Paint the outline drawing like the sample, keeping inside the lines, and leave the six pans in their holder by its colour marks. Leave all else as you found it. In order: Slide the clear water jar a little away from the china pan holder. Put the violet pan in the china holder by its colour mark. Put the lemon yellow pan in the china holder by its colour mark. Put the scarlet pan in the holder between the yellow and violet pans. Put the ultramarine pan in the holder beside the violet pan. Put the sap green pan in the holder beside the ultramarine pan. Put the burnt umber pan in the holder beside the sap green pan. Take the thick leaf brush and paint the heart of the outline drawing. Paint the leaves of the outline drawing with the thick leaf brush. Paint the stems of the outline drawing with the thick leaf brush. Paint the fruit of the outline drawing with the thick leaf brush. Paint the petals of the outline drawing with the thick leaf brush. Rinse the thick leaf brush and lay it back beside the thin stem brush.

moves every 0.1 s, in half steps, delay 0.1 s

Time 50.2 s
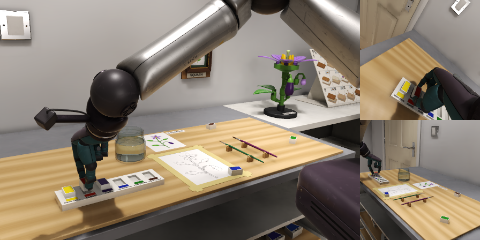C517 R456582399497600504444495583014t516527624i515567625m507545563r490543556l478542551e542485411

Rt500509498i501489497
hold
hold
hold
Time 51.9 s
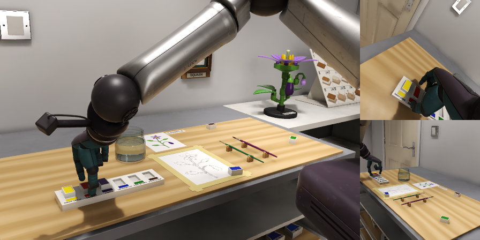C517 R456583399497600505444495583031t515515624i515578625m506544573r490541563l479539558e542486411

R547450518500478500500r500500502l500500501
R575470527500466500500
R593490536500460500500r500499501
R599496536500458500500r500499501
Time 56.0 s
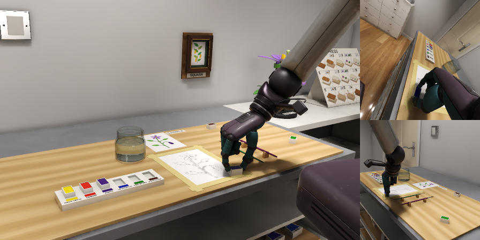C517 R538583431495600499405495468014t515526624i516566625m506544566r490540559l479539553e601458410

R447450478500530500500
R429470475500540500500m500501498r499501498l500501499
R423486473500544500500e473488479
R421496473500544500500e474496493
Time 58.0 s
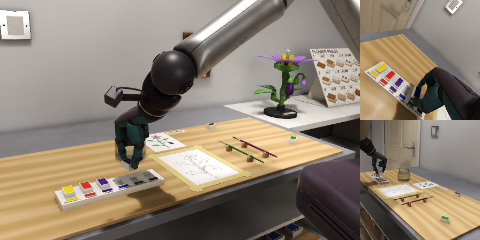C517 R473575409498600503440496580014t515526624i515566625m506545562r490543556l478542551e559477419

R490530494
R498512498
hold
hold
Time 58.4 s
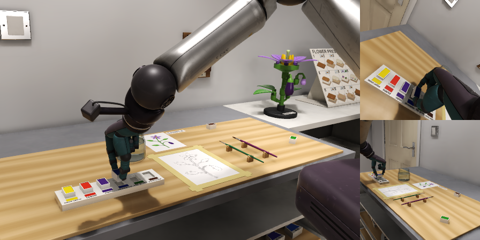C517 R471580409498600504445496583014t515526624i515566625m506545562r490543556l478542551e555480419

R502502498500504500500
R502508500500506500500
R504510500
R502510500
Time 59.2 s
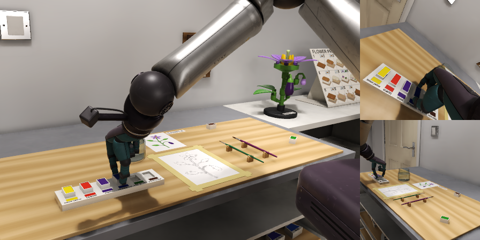C517 R471583409498600504447496585014t515526624i515566625m506545562r490543556l478542551e554482419

hold
Rt502508498i501493498
Rt500503500i500498500
Rt500499500i500501500
Rt500497500i500503500
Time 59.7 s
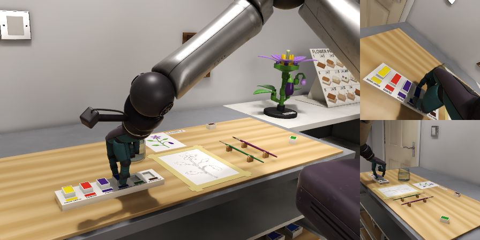C517 R471583409498600504447496585015t515526624i515567625m506545562r490543556l478542551e554482419

Rt500495500i500505500
Rt500489500i500511500m500499505r500498504l501498503
Rt500492500i500509500m500499506l500499503
Rm500500506r500498507l500499504
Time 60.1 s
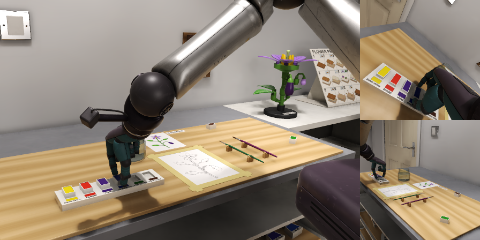C517 R471583409498600504447496585026t515518624i515575625m506544565r490542558l478541552e554482419

Rm500500506r500500504l500499502
Rm500500506r500500504l501497504
R504494500500502500500r500500502l501498503e502504504
R510470504r500500502l501499503e516488503
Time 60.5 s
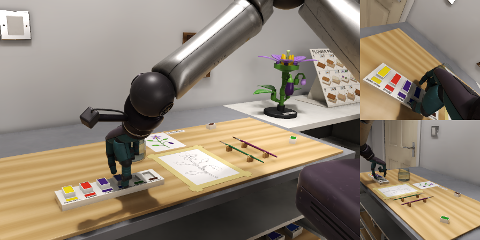C517 R471583409498600504447496585031t515515624i515578625m506543573r490541563l479539557e554482419

R523448513500506500500r500500502e534470499
R555448534500512500500e554458502
R584470553500520500500r500499501l500501501e568460507
R603488568500524500500e576464511
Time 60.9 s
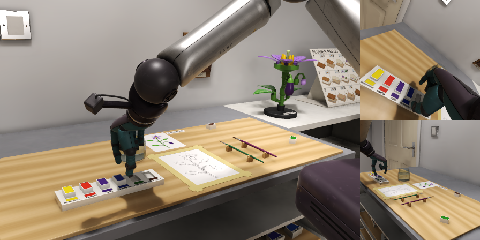C517 R477576413498600504451496587031t515515624i515578625m506544574r490541565l479538559e563476420

R609498573500526500500
R611498573500526500500
R611500573500528500500
R611498573500528500500
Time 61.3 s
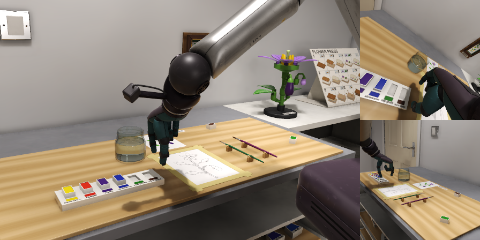C517 R496575426498600504466496594031t515515624i515579625m506544574r490540566l479539559e577469421

R611498575500526498500
R611498573500526498500e574478493
R613500573500526500500e572482491
R611500573502526500500e571482487
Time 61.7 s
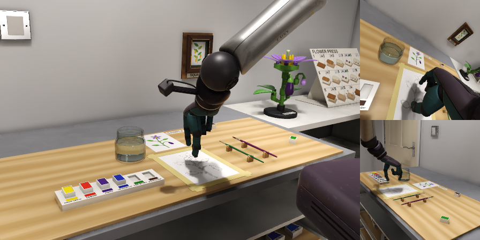C517 R516575440500600504482496598031t515515624i515579625m506544574r490540566l479539559e591465419

R611498575502526500500e565482483
R611498573500526500500e561484482
R611498573500528500500e559486482
R611498573500528500500e555490484
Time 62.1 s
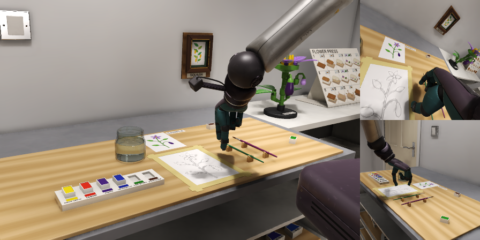C517 R536575453500600504498496600031t515515624i515579625m506544574r490540566l479539559e602462416

R611498573500526500500e551494484
R611498573500526500500e549496486
R611498573502526500500e545500488
R609498573502526500500e540504492
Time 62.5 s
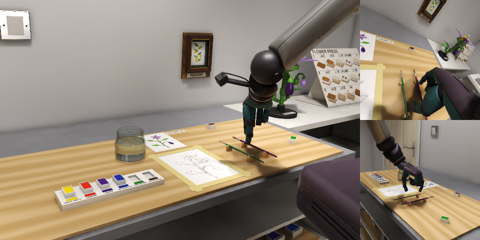C517 R553575465500600504513496599031t515515624i515579625m506544574r490540566l479539559e609461414

R611498573502526498500e538506496
R611498575500528500500
R611500573500528500500
R609502573500526500500
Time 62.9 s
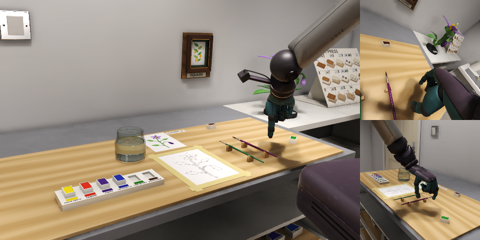C517 R573575478501600504530496595031t515515624i515579625m506544574r490540566l479539559e617461412

R603508568500524500500
R580526551502518500500
R551542532502512500500
R521536513
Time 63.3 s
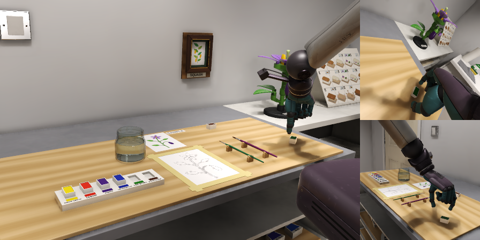C517 R591577491501600504544496590031t515515624i515579625m506544574r490540566l479539559e622465414

R506518504
R502504498
hold
hold
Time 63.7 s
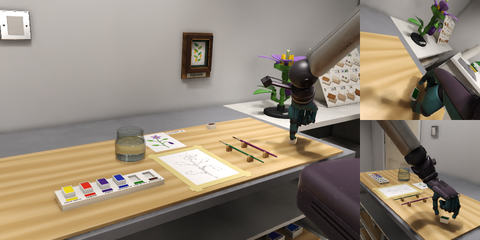C517 R594582493502600504546496589031t515515624i515579625m506544574r490540566l479539559e623468418

hold
hold
R498498498
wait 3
R500514498t500506500i500494500e506514512
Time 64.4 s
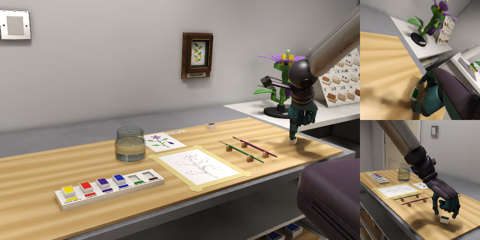C517 R594582493502600504546495589031t515515624i515579625m506544574r490540566l479539559e623468418

R500524498t500512500i500488500e507520518
R502524498
Rt500503500i500498500
Rt501506499i501494499m500500498r500500498l500500498
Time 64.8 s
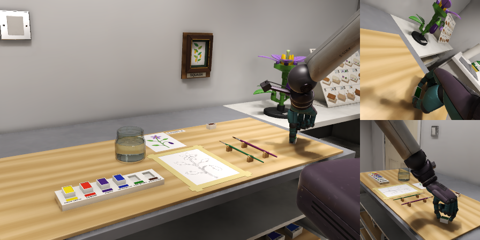C517 R594586493502600504546495589016t515525624i515569625m506544574r490540566l479539559e624470420

Rt501510497i501490497m500500497r500500497
Rt501511498m500500497l501500497
Ri501490498m500500497r500500497
Ri501491498m500500497r500500497l501501498
Rm500500497l500500498
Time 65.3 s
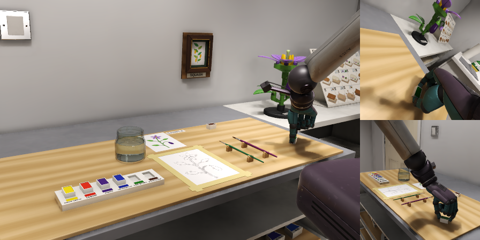C517 R594586493502600504546495589014t515527624i516567625m506544570r490540562l479539556e624471420

Rm500500497r500500497l500500498
R498494498
R496470496m500500497r500501497l500501498
R488444492500498500500
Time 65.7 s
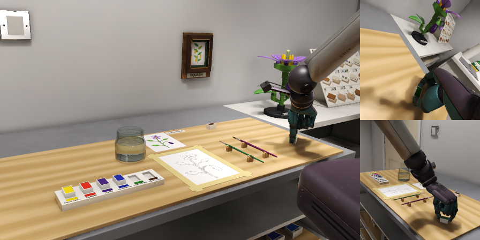C517 R594586493502600504546495589014t515527624i515567625m506544567r490540560l479540554e624470420

R463434472500490500500m500500497l500501498
R434446451500482500500m500501498r499501498
R411468436500476500500
R399486430500474500500e471482485
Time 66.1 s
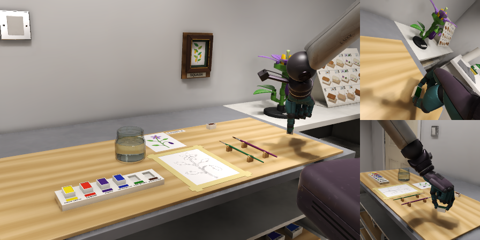C517 R588576489501600504541495591014t515527624i515567625m506544564r490541557l479541552e621463413

R397496428500472500500t500509498r500502499l500501499e470490495
R397500426500472500500e470492501
R397498426500472500500e466494503
R397500426498472500500
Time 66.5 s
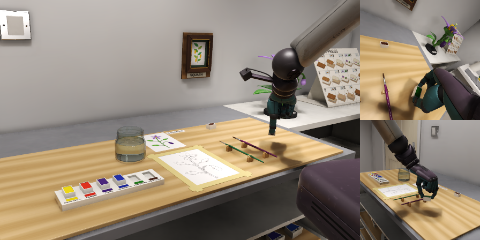C517 R567574474501600505523495597014t515527624i515567625m506545563r490543556l478542551e614460411

R397500428498472500500
R397498428500472500500
R397498426500474502500
R397498426500474502500
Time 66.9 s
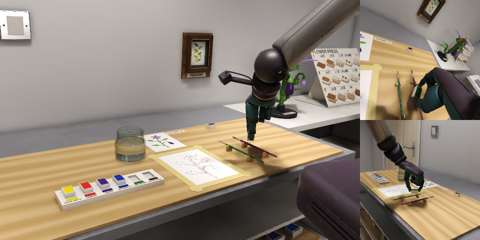C517 R548574462501600505506495600014t515527624i515567625m506545563r490543556l478542551e606460413

R397500426500472500500e453512522
R397500428500472500500e451516524
R397498428500472500500e447518522
R399498428500472502500e443518520
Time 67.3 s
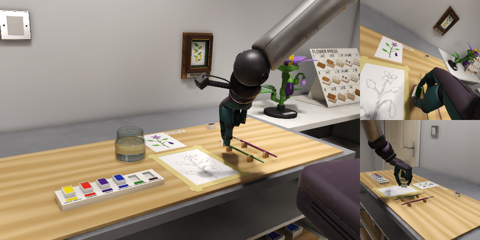C517 R531574450500600505491495599014t515527624i515567625m506545563r490543556l478542551e599462416

R399498426498472502500e439520518
R399498428500472502500e435522515
R397498426500472500500e431524513
R397498428500472500500e429526511
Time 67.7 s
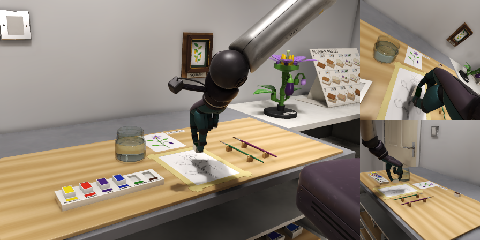C517 R510574436499600504472495596014t515527624i515567625m506545563r490543556l478542551e585466419

R399498426500472500500e428528509
R399500428500472500500e428530505
R399500428500472502500e426532501
R403504430500474502500e428534499
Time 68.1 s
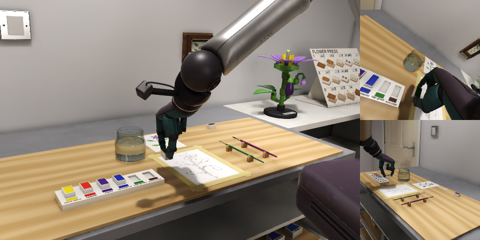C517 R491574423498600504455496589014t515527624i515567625m506545563r490543556l478542551e572471420

R428520447500480502500
R455536466500488500500
R483532485
R494516492500498502500
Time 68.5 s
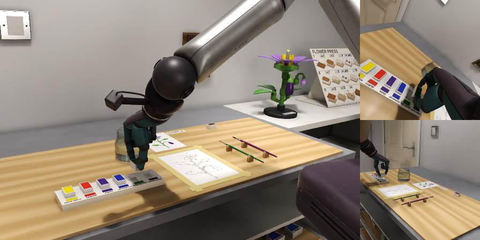C517 R479578414498600504446496584014t515527624i515567625m506545563r490543556l478542551e564476421

hold
hold
hold
hold
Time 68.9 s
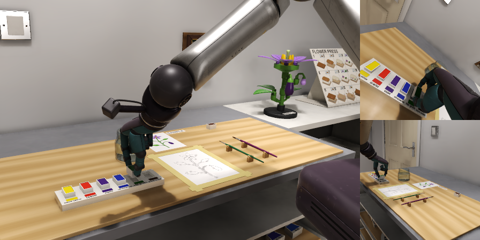C517 R478580413497600504445495583014t515527624i515567625m506545563r490543556l478542551e562478421

hold
R504498500
hold
R504498500
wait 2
R504504498500500498500
R504508496500502498500
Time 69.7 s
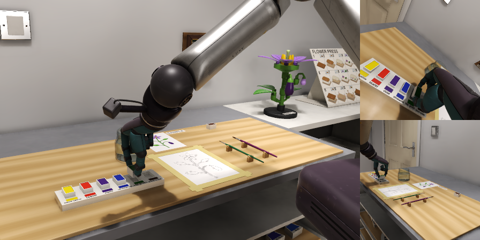C517 R478580414497600504445495583014t515527624i515567625m506545563r490543556l478542551e562478421

R504514496
R502514496
R502510498
hold
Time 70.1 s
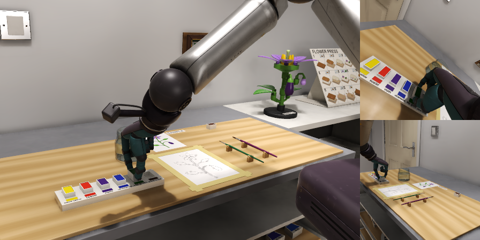C517 R479583413498600504446496584014t515527624i515567625m506545563r490543556l478542551e560479421

hold
hold
Rt500505499i500495499
Rt501500500i500499500
Rt500498500i500502500
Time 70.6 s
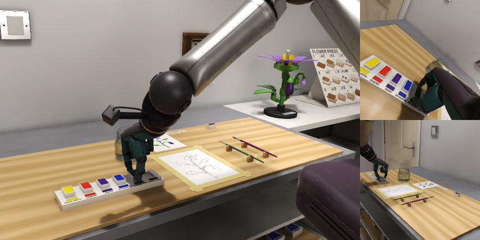C517 R479583413498600504446496584015t515526624i515567625m506545563r490543556l478542551e560479421

Rt500496500i500504500
Rt500489500i500511500m500499503r500499502l500499501
Rm500499506r500497503l501497503
Rt500493500r500499505l500499504
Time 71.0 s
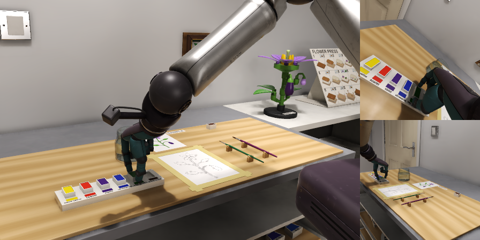C517 R479583413498600504446496584025t515519624i515575625m506544565r490542557l478541551e560479421

Ri500502500m500500506r500499503l500499503
Rm500500505r500501505l500501504
Rm500500504r500499505l501499505
R504482500m500500503r500499505
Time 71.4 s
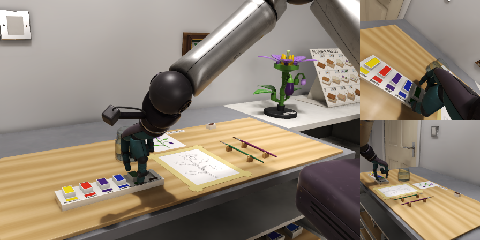C517 R479583413498600504446496584031t515515624i515579625m506544572r490541562l478540556e560479421

R504452502
R513430521500508500500
R528424549500520500500
R541440578500532500500e554470500
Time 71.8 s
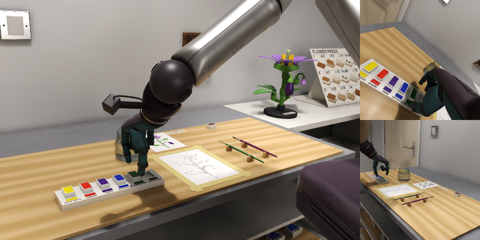C517 R479577414498600504447496584031t515515624i515579625m506544574r490540566l479539559e564475420

R550466598500538500500
R556486608500542500500
R557496612500544500500
R557498612500544500500
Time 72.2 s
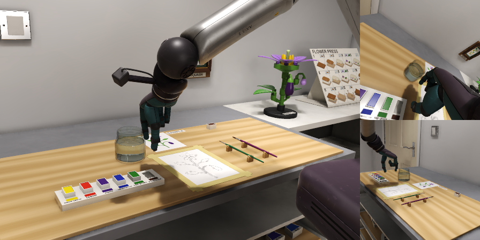C517 R488569433499600504470496595031t515515624i515579625m506544574r490540566l479539559e574471421

R558500610500544500500
R558500610502544500500
R558498610502544500500
R559498613502544500500
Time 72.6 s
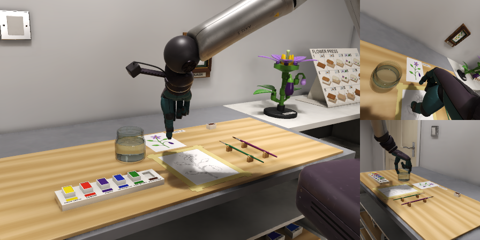C517 R498569454500600504497496600031t515515624i515579625m506544574r490540566l479539559e578472424

R557498612500544500500
R559498613500544500500
R558498610502544500500
R557498612502544500500
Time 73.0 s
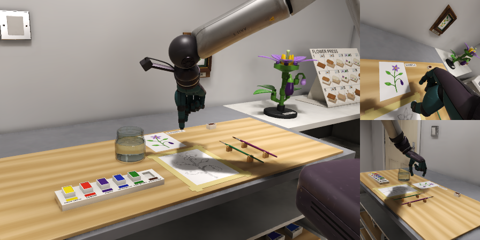C517 R507569472501600503521496598031t515515624i515579625m506544574r490540566l479539559e580475427

R557498612502544500500
R557498612500544500500
R558498610500544500500
R558498610502544500500
